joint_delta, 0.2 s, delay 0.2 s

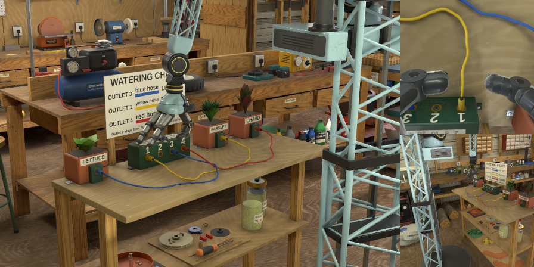R joints -43 63 11 106 -39 11 -23, 424 480 143, -1 5 -100, -32 95 5, 40, tips 0 -33 158, 30 124 157, 0 31 160, -30 124 157. Torso joints 892. Base. Camera -1471 1229 735, 88 -40 -27, -41 -91 0

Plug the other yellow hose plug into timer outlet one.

R459481479522507507526501t500500500i500500500m500500500r500500501 B500500500
